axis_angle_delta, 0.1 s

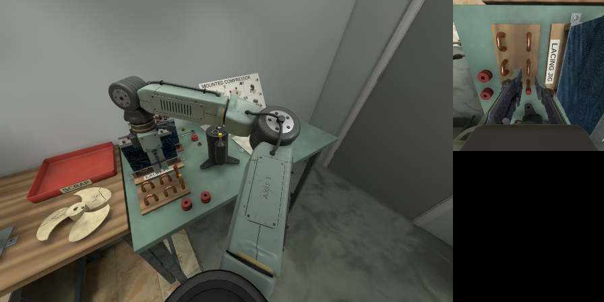R 657 163 111, 0 -1 -100, 92 40 0, 24. Base. Head -9 39. Camera 241 -13 483, 77 -12 -63, -15 -99 0

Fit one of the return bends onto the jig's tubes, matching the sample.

position: 0.0 0.0 -0.9; rotation: 0.70 -0.11 -0.71 0.7; gripper: 2.4
